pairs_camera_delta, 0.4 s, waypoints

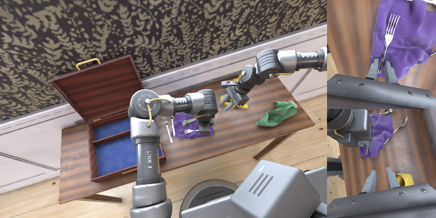R 300 -16 867, -27 57 78, -25 -82 51, 30. L 198 106 909, 14 48 87, -1 -87 48, 19. Base. Camera 883, -15 -49 -86

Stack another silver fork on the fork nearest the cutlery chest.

R: position x=+0 y=+0 z=+0 | L: position x=+0 y=+2 z=+3 rotation rx=+0.0 ry=+0.1 rz=+0.2
